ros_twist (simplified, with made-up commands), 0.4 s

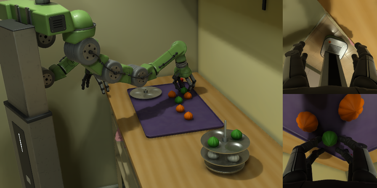R 719 -137 883, 25 7 -97, -27 96 0, 38, tips 19 -27 147, 18 27 146, -18 23 146, -18 -23 145. L 344 194 901, 0 0 -100, 31 -95 0, 126, tips 18 74 147, 18 -74 147, -18 -74 147, -18 74 147. Base. Camera -632 -1531 1663, 55 74 -38, 78 -62 -6

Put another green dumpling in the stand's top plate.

right_twist: {linear: {x: -0.040, y: -0.078, z: 0.131}, angular: {x: 0.00, y: 0.00, z: -0.06}}
right_gripper: {position: 0.022}
right_thumb: {thumb_x: 0.000, thumb_y: 0.000, thumb_z: 0.000}
right_index: {index_x: 0.000, index_y: 0.000, index_z: 0.000}
right_middle: {middle_x: 0.000, middle_y: 0.000, middle_z: 0.000}
right_ring: {ring_x: 0.000, ring_y: 0.000, ring_z: 0.000}
left_twist: {linear: {x: 0.000, y: 0.000, z: 0.000}, angular: {x: 0.00, y: 0.00, z: 0.00}}
left_gripper: {position: 0.126}
left_thumb: {thumb_x: 0.000, thumb_y: 0.000, thumb_z: 0.000}
left_index: {index_x: 0.000, index_y: 0.000, index_z: 0.000}
left_middle: {middle_x: 0.000, middle_y: 0.000, middle_z: 0.000}
left_ring: {ring_x: 0.000, ring_y: 0.000, ring_z: 0.000}
cmd_vel: {linear: {x: 0.000, y: 0.000}, angular: {z: 0.000}}
